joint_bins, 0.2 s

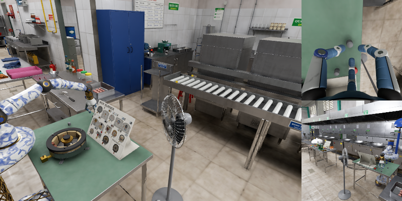R joints -6 70 -36 51 44 61 23, 719 -74 73, 15 6 -99, 65 -76 5, 38, tips 0 -27 147, 23 13 146, -23 14 146. Torso joints 593. Base. Camera -287 -1165 880, 81 40 -44, 45 -89 3

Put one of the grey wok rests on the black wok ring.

128 129 128 127 128 128 128 69 128 128 128 128 128 128 128 128 128 128 128 128 128
